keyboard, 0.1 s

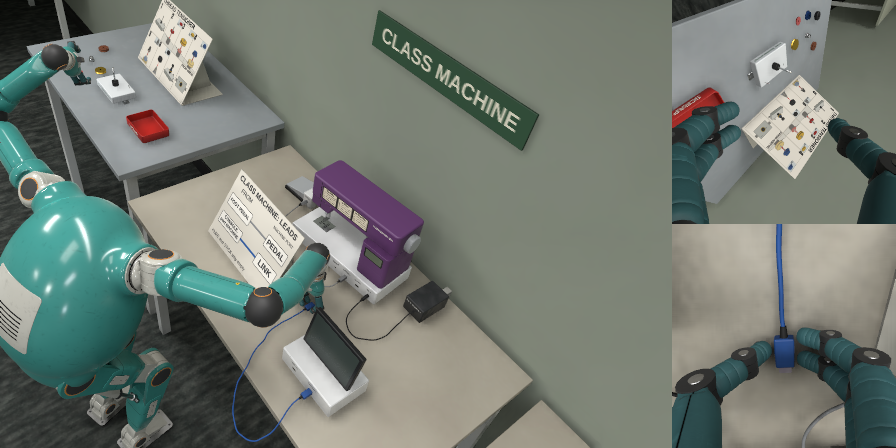R 98 1401 1041, 0 100 -1, -63 0 78, 22, tips 0 -20 145, 12 19 146, -12 19 146. L -718 1027 1668, -6 57 82, -26 -80 54, 79, tips 0 49 145, 12 -47 147, -12 -48 147. Base. Camera 1418, 9 70 71, 99 -13 0

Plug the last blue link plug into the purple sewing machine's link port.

R> x6 thumb 0 1 1 index 0 -2 1 middle 0 -2 1
